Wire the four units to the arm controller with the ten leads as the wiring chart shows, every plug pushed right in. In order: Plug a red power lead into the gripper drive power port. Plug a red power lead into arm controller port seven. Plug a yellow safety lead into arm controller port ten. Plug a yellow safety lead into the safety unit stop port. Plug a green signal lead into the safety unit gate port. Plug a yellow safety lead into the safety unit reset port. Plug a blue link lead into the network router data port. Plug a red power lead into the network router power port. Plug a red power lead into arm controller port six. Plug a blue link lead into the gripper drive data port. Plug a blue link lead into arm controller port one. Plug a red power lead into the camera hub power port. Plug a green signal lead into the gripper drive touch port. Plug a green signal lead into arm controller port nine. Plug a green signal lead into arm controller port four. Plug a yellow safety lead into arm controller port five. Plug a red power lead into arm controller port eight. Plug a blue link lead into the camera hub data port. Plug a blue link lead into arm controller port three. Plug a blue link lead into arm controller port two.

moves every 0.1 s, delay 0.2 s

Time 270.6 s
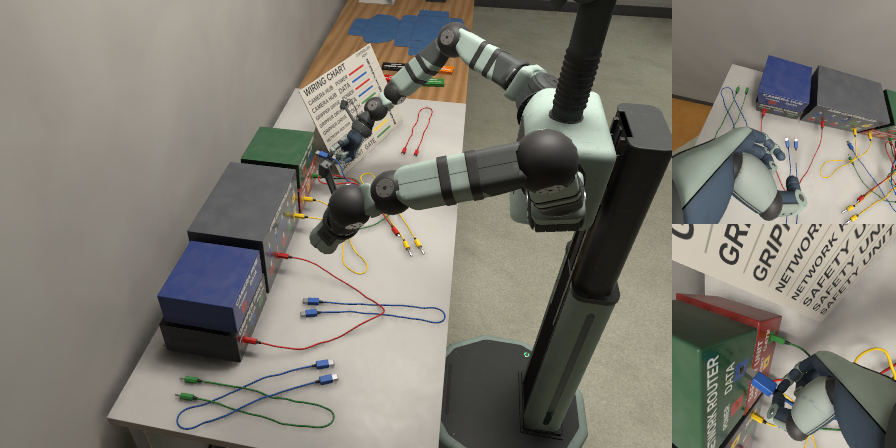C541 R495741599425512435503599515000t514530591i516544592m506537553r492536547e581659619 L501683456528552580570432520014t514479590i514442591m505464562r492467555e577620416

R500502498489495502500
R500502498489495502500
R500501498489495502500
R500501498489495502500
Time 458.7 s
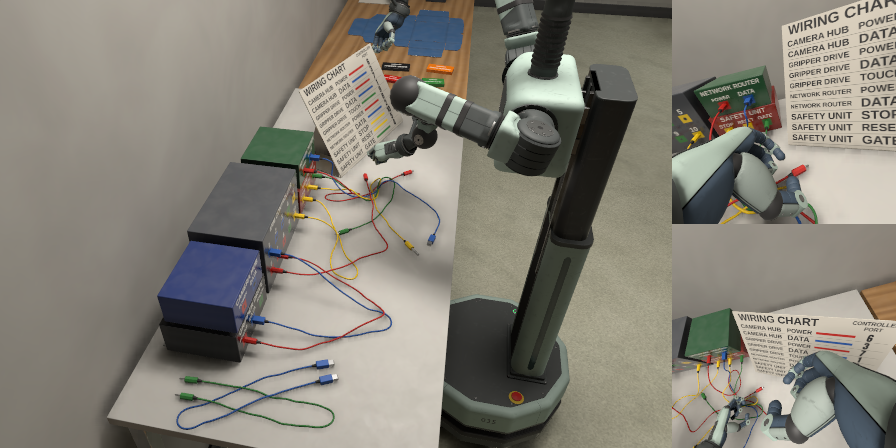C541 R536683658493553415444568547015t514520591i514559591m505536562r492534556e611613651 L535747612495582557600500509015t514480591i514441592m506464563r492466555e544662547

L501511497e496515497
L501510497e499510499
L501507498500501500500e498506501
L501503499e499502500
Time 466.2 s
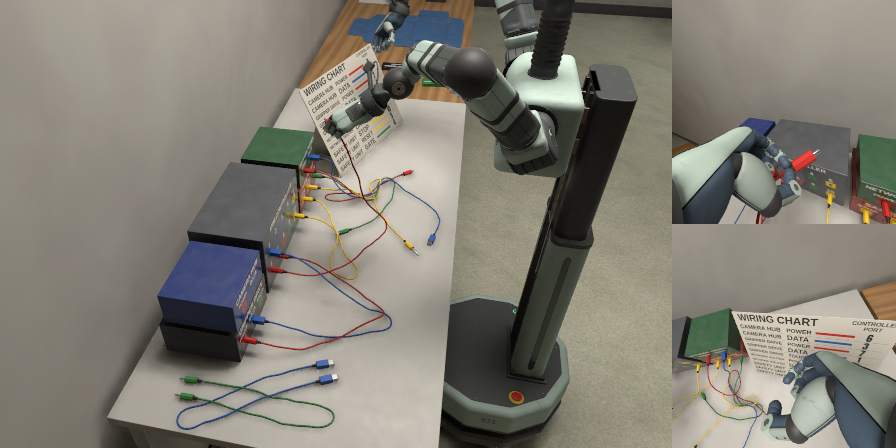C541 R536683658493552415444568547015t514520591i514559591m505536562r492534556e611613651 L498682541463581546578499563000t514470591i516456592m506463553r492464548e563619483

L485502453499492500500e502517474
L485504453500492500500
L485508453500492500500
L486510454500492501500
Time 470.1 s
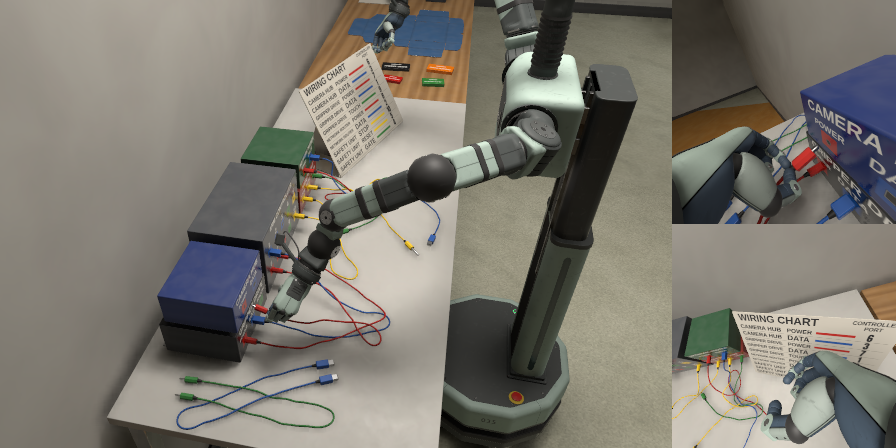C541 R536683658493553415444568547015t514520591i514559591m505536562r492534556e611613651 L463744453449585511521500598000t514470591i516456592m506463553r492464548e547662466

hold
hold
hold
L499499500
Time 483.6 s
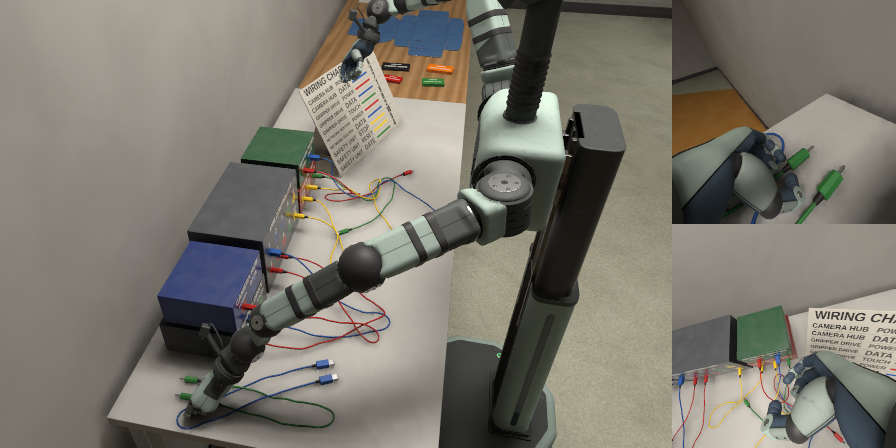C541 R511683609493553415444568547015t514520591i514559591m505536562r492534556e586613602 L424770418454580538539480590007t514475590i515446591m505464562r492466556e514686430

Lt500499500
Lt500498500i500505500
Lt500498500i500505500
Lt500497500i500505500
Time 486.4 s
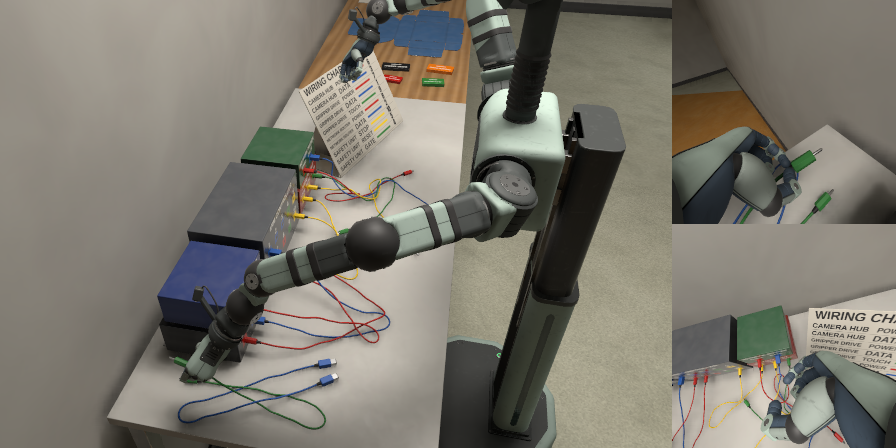C541 R511683609493553415444568547015t514520591i514559591m505536562r492534556e586613602 L426741419451580535532479592000t515470591i516455592m505463554r492465548e518664422

L505461501500495499500e505484499
L505461501500495499500e504483502
L505461501500494500500i501505497m500500499r500499499
L505461502500494500500
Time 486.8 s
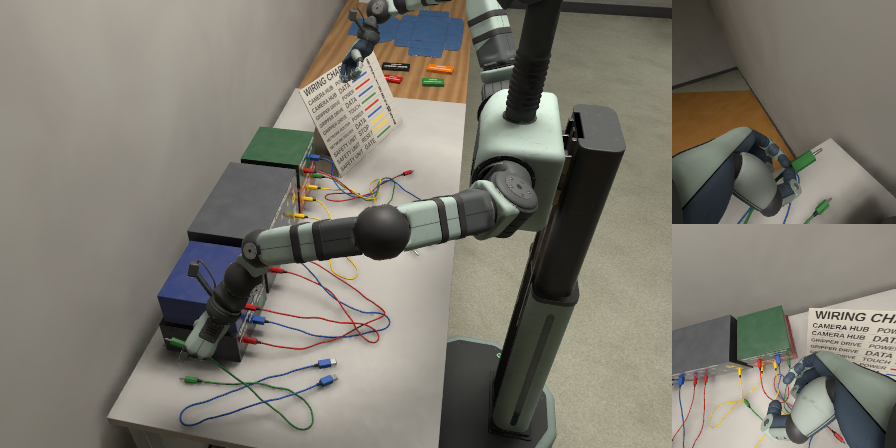C541 R511683609493553415444568547015t514520591i514559591m505536562r492534556e586613602 L428725419449580532526479594000t515470591i516455592m505463554r492465548e521656420

L505460502500495500500
L506461501500495500500
L506462500500495500500t500496498i500503498
L507461500499495500500t500495498i500504498
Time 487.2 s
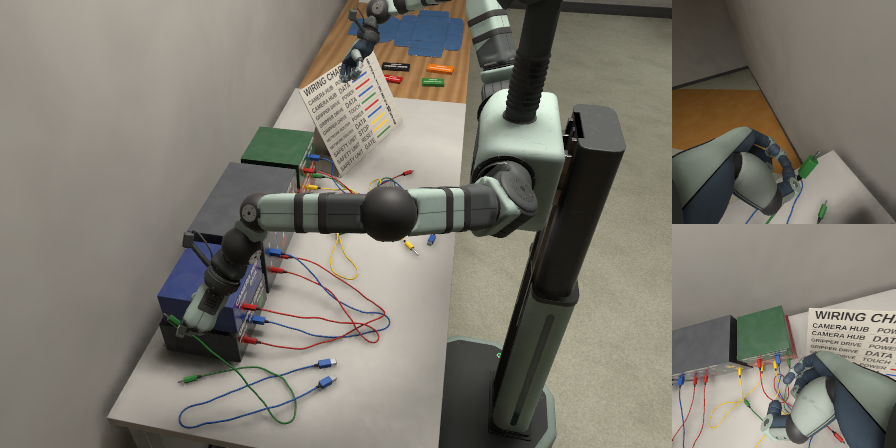C541 R511683609493552415444568547015t514520591i514559591m505536562r492534556e586613602 L430708419447580527518479596000t515467590i517458590m505463553r492464547e523647421

L508461500499495499500t500495498i500505498
L509462500500496499500t501494497i501506497
L510462500500496499500t501492496i501507496r500500499
L509464499500496499500t501491495i502508495e504481516
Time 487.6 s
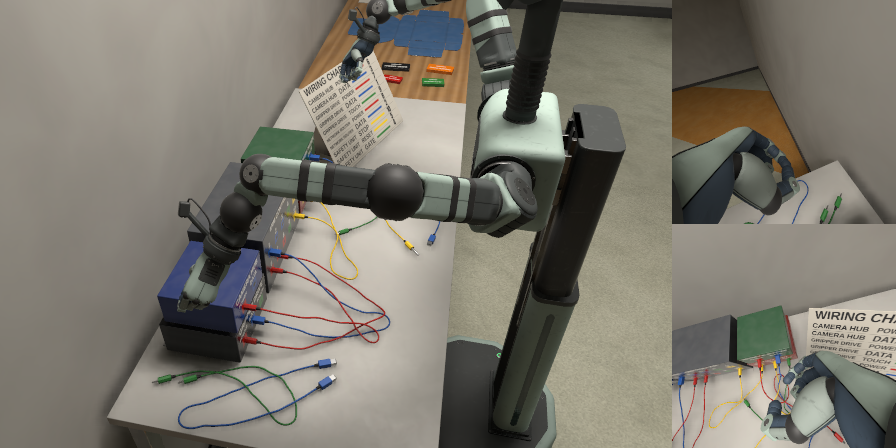C541 R511683609493553415444568547015t514520591i514559591m505536562r492534556e586613602 L433691419445581523510479597000t515467590i516458590m505463553r492464547e525639424

L506479500t500494497i500505497m500499498r500499498e502487513
L502493500500499500500t500499500i500501500m500499499r500499499
Lm500500501r500501502
Li499500500m500501503r500502503
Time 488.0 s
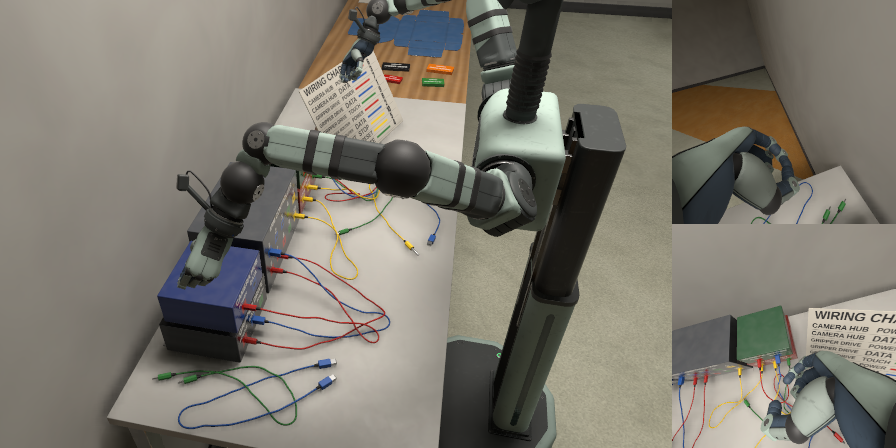C541 R511683609493552415444568547015t514520591i514559591m505536562r492534556e586613602 L436679419445581521506479598000t514467590i518459590m505462552r492463546e528632429

Lm500501504r500501503
Lr500501502
L502500500500501500500t500499499i500501499m500500502r500500502
L502505499499503500500t500504500i499496500m500500503r500501503
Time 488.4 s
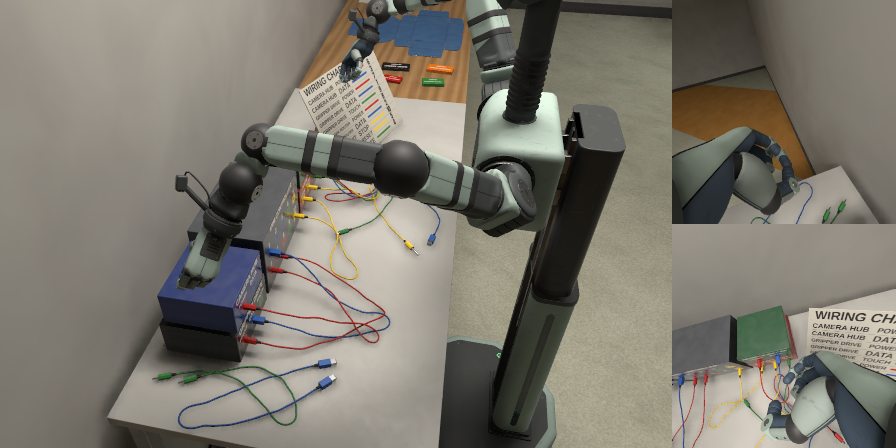C541 R511683609493553415445568547015t514520591i514559591m505536562r492534556e586613602 L435679419445581521506479598000t514467590i517458591m505463555r492465549e527632429

L503512499498507499500t500510500i499488501m500500505r500501504
L504520498498511498500t500512501i499484501m500500505r500501505
L505526497497514498500i498488500
L506529496496516498500t500504500
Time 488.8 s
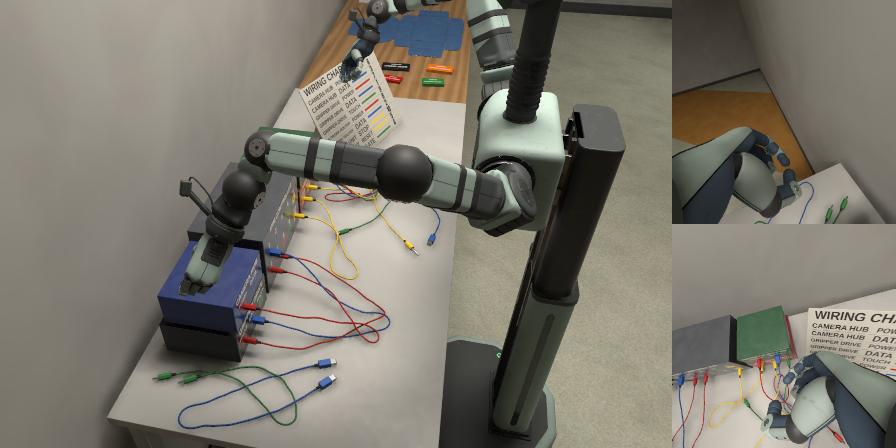C541 R511683609493552415444568547015t514520591i514559591m505536562r492534556e586613602 L436685419449583524515481597008t514475590i516447592m505463561r492466554e529633424

L506531497496516498500
L506531497496516498500i499500500
L505531498496517499500
L505532497496517499500
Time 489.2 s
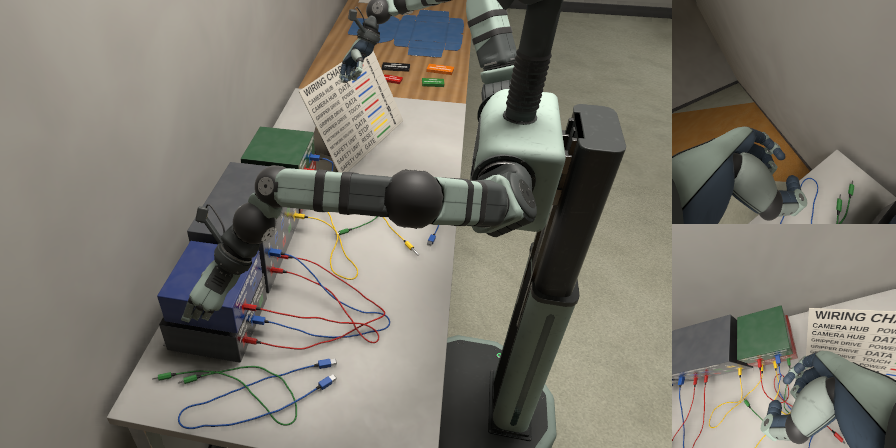C541 R511683609493553415444568547015t514520591i514559591m505536562r492534556e586613602 L438697417457585529535486593015t514479590i514441591m505463562r492466556e532637417

L506532497496516499500
L506532497496516500500
L506532497496516500500
L506531497496516500500
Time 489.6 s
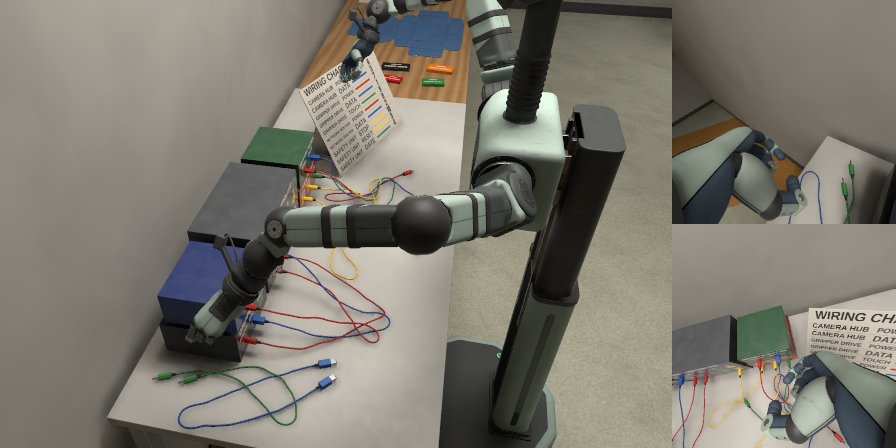C541 R511683609493553415444568547015t514520591i514559591m505536562r492534556e586613602 L440711416467588533557491581015t514479590i514442592m505463562r492466556e534643410

L506530498496516501500
L505528498496516501500
L504524498497514501500
L504517499498510501500
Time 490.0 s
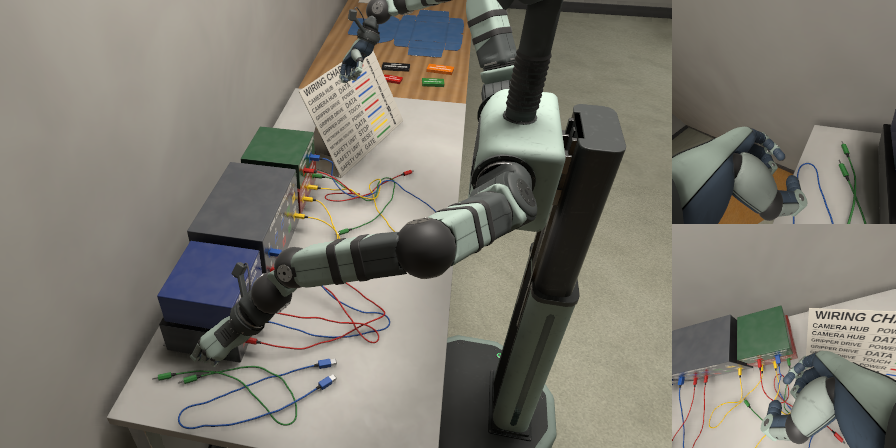C541 R511683609493553415444568547015t514520591i514559591m505536562r492534556e586613602 L442726415474590534576497565015t514479590i514442592m505463562r492466556e536651405

L503510499498506501500
hold
L502500500
hold
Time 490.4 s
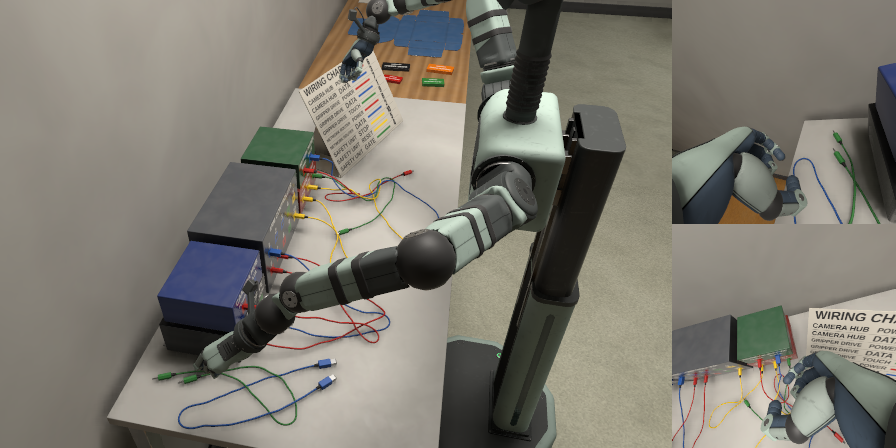C541 R511683609493553415444568547015t514520591i514559591m505536562r492534556e586613602 L443733415478591534584500554015t514479590i514442592m505463562r492466556e536655403

hold
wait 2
B495496500
B485488500
B473479500
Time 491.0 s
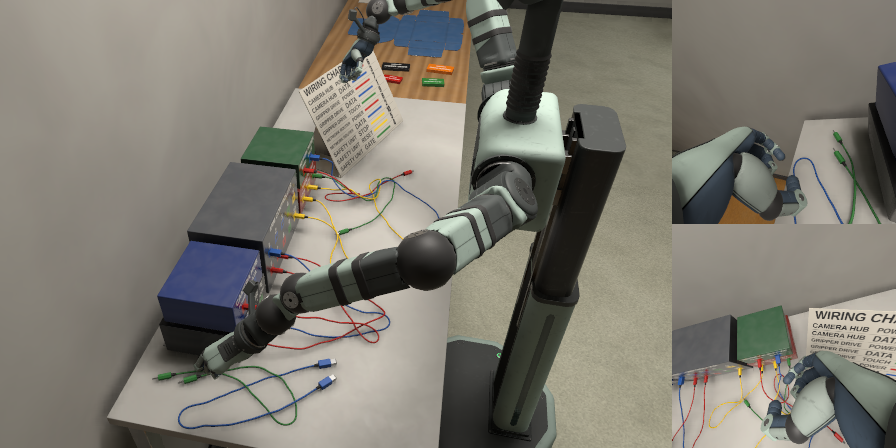C541 R511683609493553415445568547015t514520591i514559591m505536562r492534556e586613602 L443733415478591534584500554015t514479590i514442592m505463562r492466556e537655403

B464472499
B458467499
B456466499
B458468499
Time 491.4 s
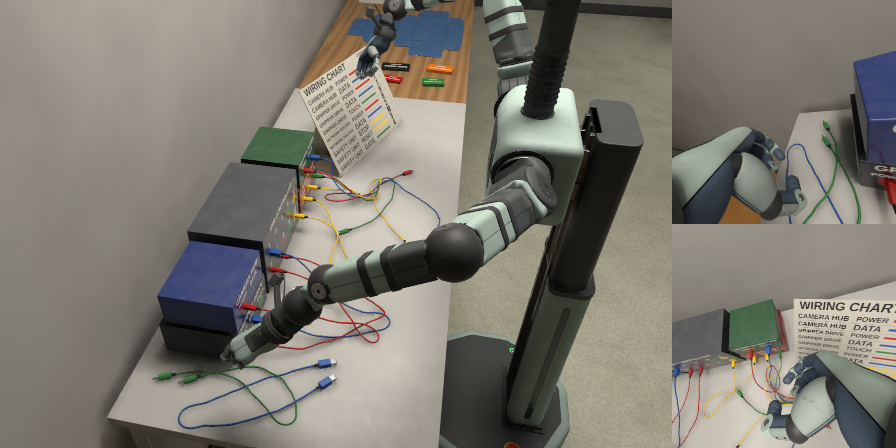C541 R526682616492553415445568547015t514520591i514559591m505536562r492534556e599613608 L458733422478591534584500554015t514479590i514442592m505463562r492466556e549655408

B465472499
B474479500
B486489500
hold
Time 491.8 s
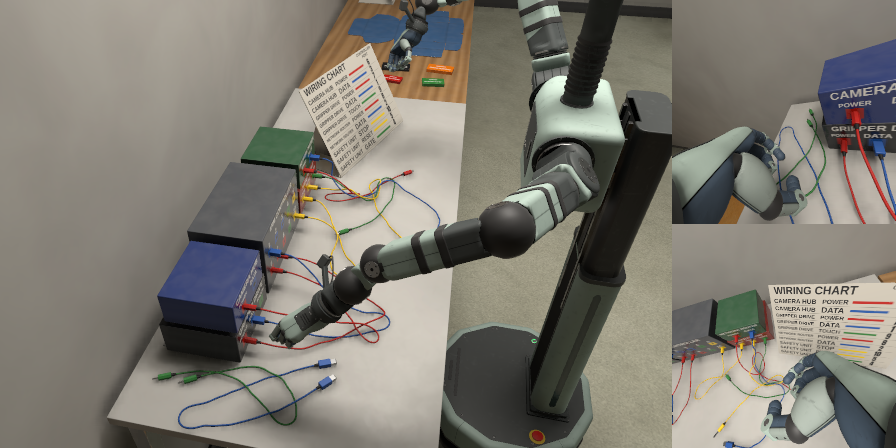C541 R547682626492552415444568547015t514520591i514559591m505536562r492534556e619613618 L479732432478591534584500554015t514479590i514442592m505463562r492466556e569655419

hold
hold
hold
hold
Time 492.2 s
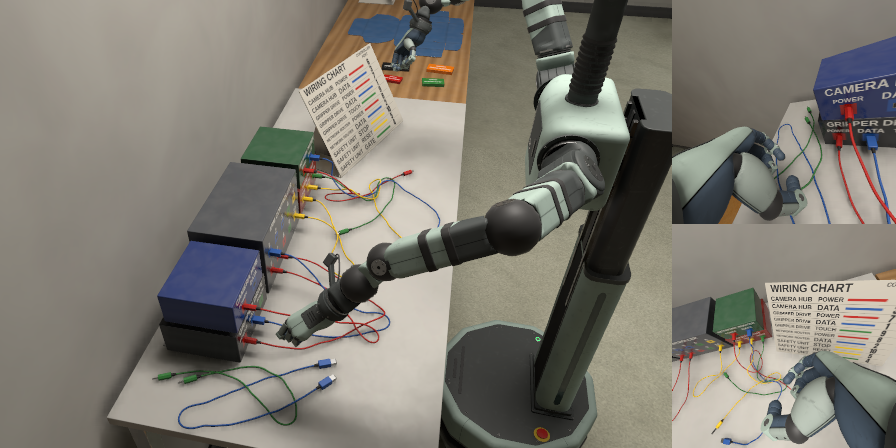C541 R548683627492553415445569548015t514520591i514559591m505536562r492534556e623613620 L480733433478591534584500554015t514479590i514442592m505463562r492466556e573655421

hold
L502498501
hold
hold
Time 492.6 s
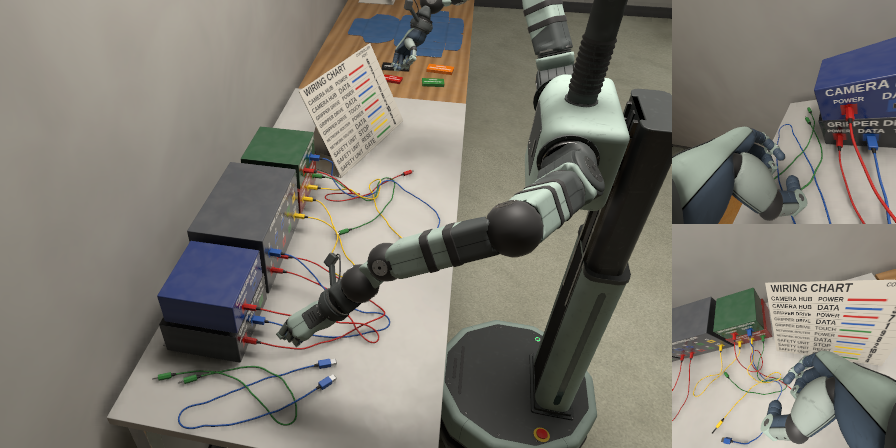C541 R549683627492552415445568548015t514520591i514559591m505536562r492534556e623613619 L481732433478591534584500554015t514479590i514442592m505463562r492466556e573655420

hold
L502504500
L503512500
L502523499
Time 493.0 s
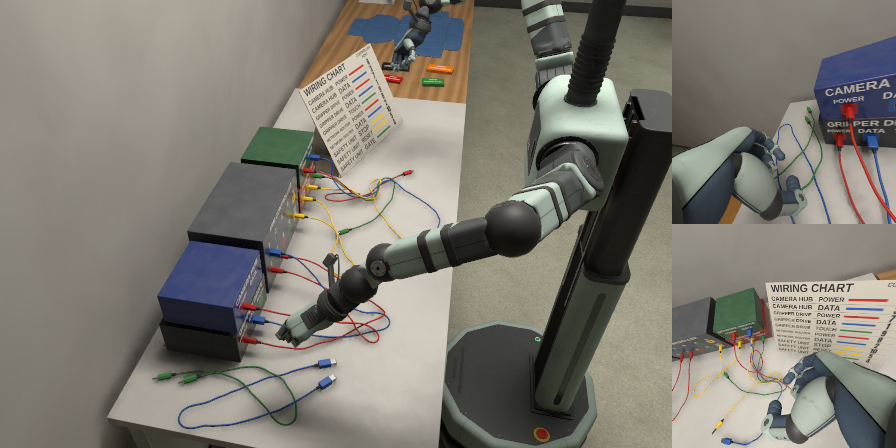C541 R549683627492553415445568548015t514520591i514559591m505536562r492534556e623613619 L480733433478591534584500554015t514479590i514442592m505463562r492466556e573655421

L500531499
L500534499
L501532499
L502523500
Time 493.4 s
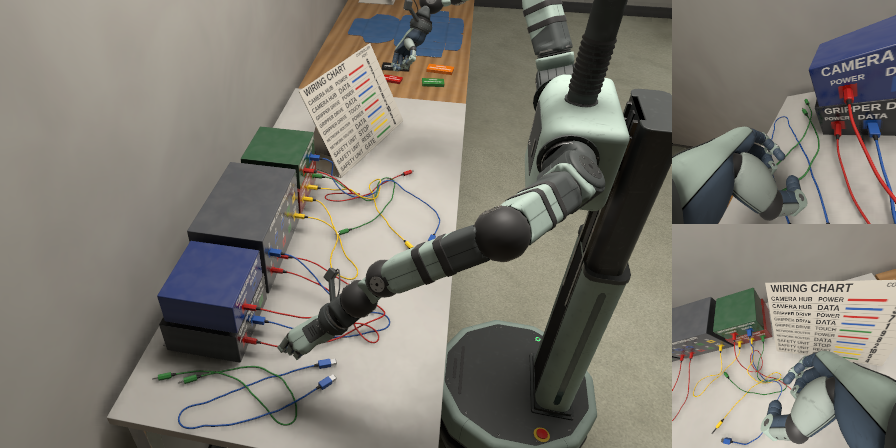C541 R549683627492553415445568548015t514520591i514559591m505536562r492534556e623613619 L480745432478591534584500554015t514479590i514442592m505463562r492466556e570659422

L502513500
L502505500
hold
hold
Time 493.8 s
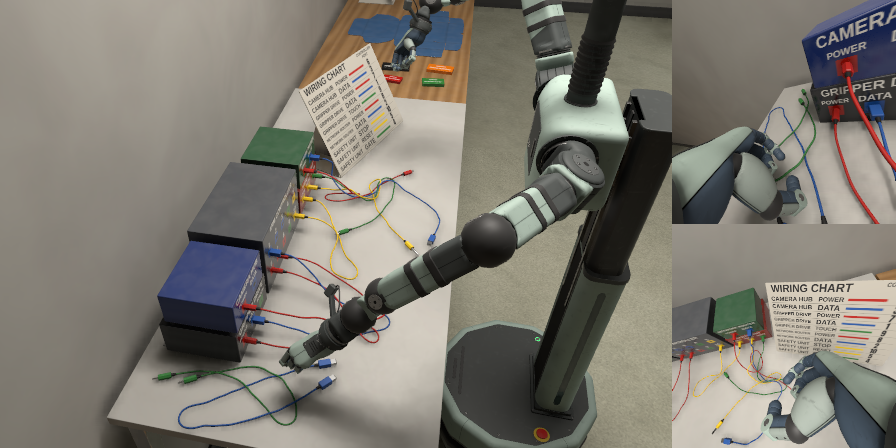C541 R549683627492553415445568548015t514520591i514559591m505536562r492534556e623613619 L480754432478591534584500554015t514479590i514442592m505463562r492466556e566665425

L497503496t500498500i500502500
L492508491499500499500t500499500i500501500
L487513487498501499500t500496499i501504499m500500499r500500499
L485516484498501499500t500498500i500502500m500500501r499500500
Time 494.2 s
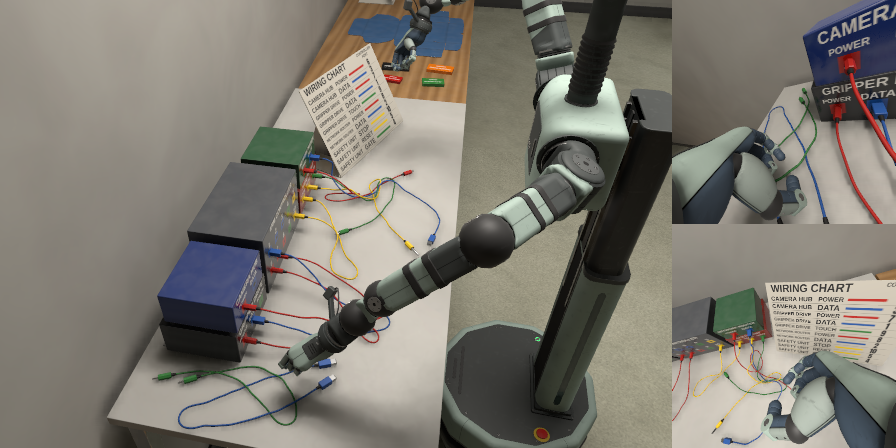C541 R549683627492553415445568548015t514520591i514559591m505536562r492534556e623613619 L478756430479592534584500554013t514478590i514443592m505463562r492466556e564667426

L489517488t500498499i500503499m500501500r500500499
L494517493t500501500i500500501m500500501r500500501
L498518497t500500499i500502500r501500500
L501517499t500500501i500500501
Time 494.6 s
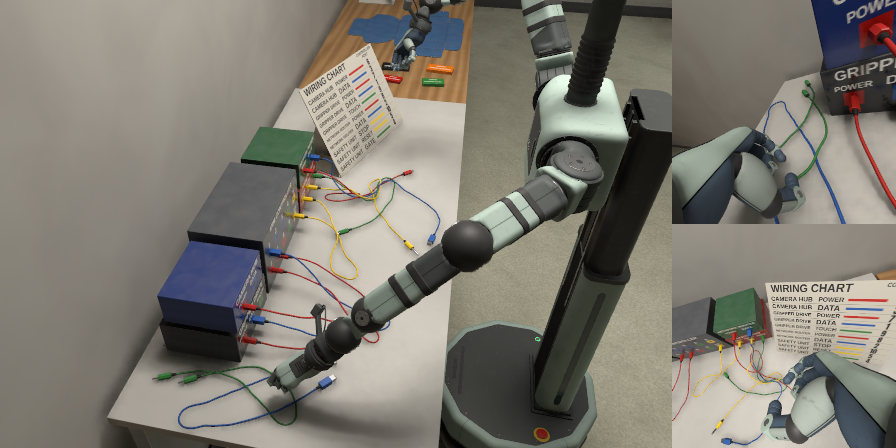C541 R549683627492553415445568548015t514520591i514559591m505536562r492534556e623613619 L473763425481593532585499553009t514476590i515445591m505464562r491466555e560674431

L501513501t500500501
L501510500499500500500i500499500
L501506501
L502504500
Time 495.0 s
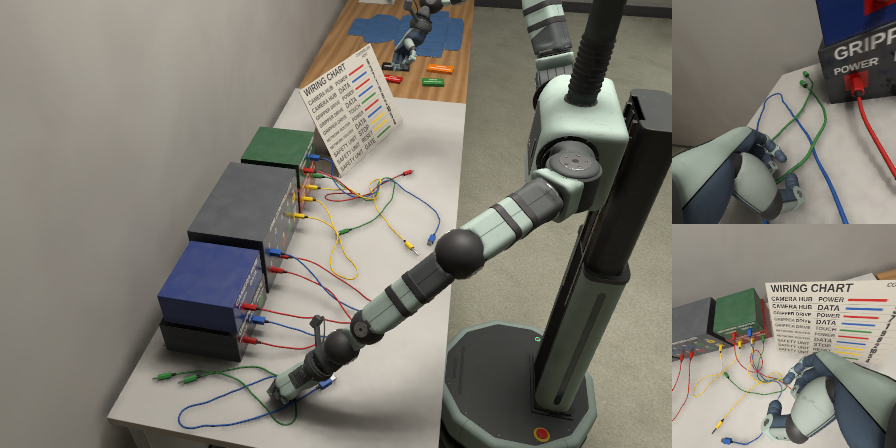C541 R549683627492553415445568548015t514520591i514559591m505536562r492534556e623613619 L473770425480593532585499553010t514476590i515445592m505463563r492466555e558682434

hold
hold
hold
Lt500497501i500503501
Lt500496501i500504501
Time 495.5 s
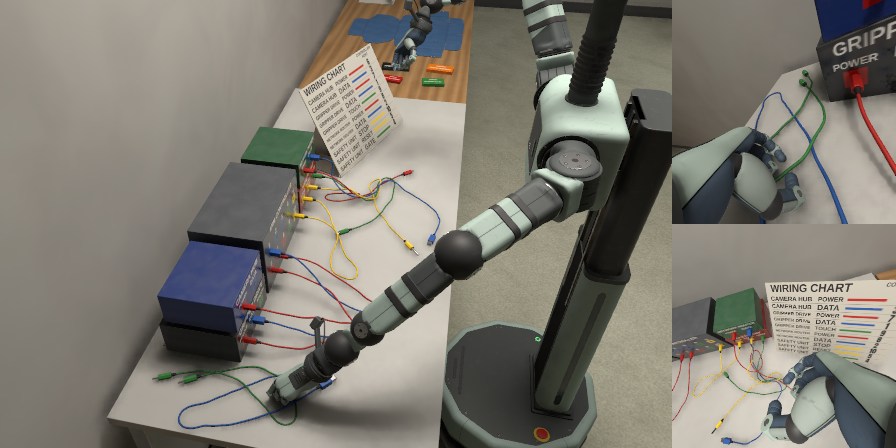C541 R549683627492552415445568547015t514520591i514559591m505536562r492534556e623613619 L472771425480593532585500553009t514476590i515445591m505463563r492466555e558684435

Li500504500
Lt500497500i501505500
Li501505500
L502503500
Lt499498501i500504501
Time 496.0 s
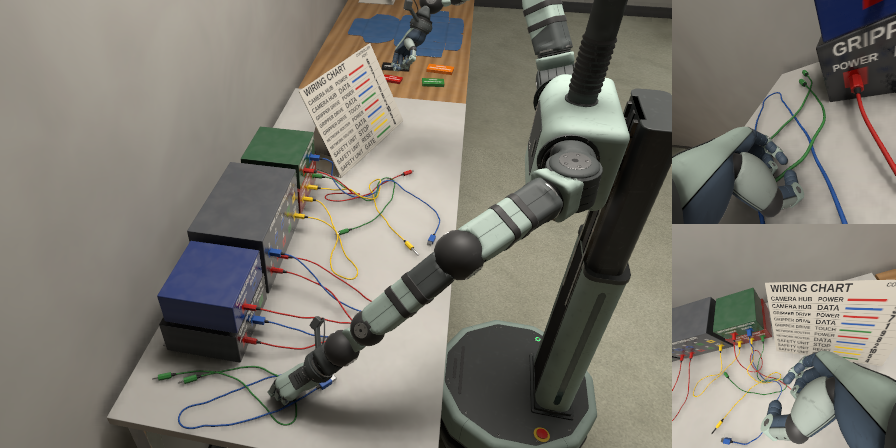C541 R549683627492552415445568547015t514520591i514559591m505536562r492534556e623613619 L472771425480593532585500553003t515473590i515450591m505463563r492466555e558683435

Lt499497501i500504501
Li500504500
Lt500496500i501505499
hold
Lt500496500i501504499
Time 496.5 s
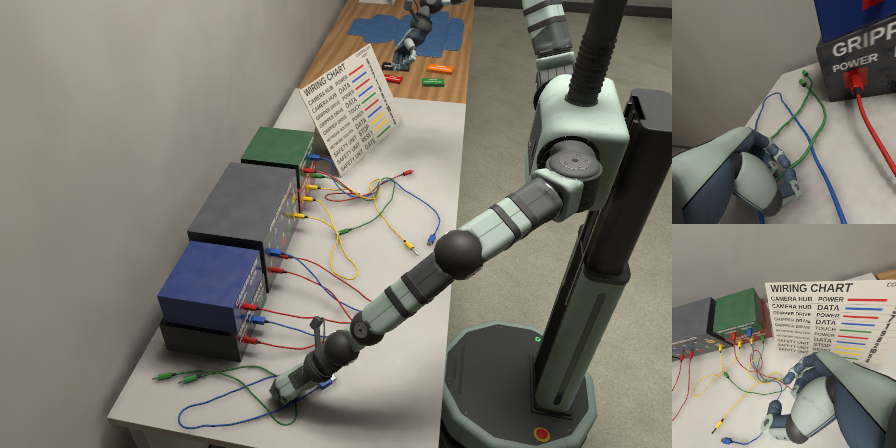C541 R549683627492552415445568547015t514520591i514559591m505536562r492534556e623613619 L472771425480593532585500553000t515470590i516456592m505463563r492466555e558683435

Lt500499500i500502499
Lt500496498i500504497m500500498r499500499
Lt500494497i501506496m500500497r499500497
Lt500493497i501507496
L502502500m500500497r500500498
L502500500r500500498
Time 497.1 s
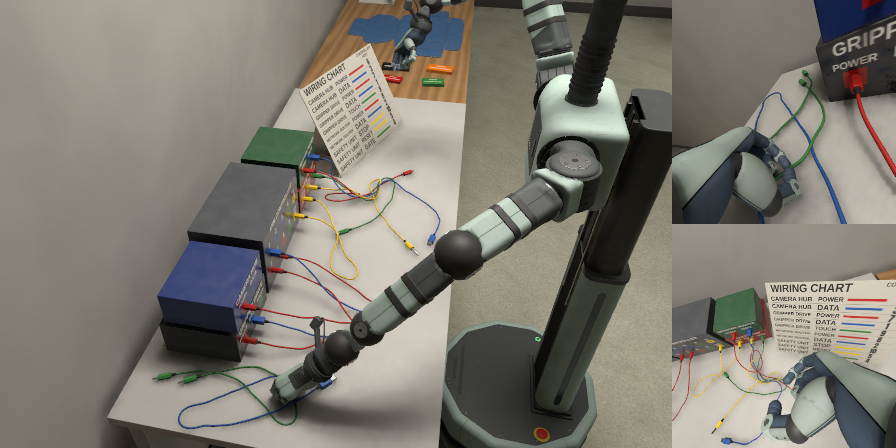C541 R549683627492552415445568547015t514520591i514559591m505536562r492534556e623613619 L472771425480593532585500553000t515470590i517457591m505463561r491466554e558683435

L502497500i498505497m500500497r500500498
L502494500r500500498
L501490500t499494498m500500497r500499498
L502487501t499496499i499504498r500499498
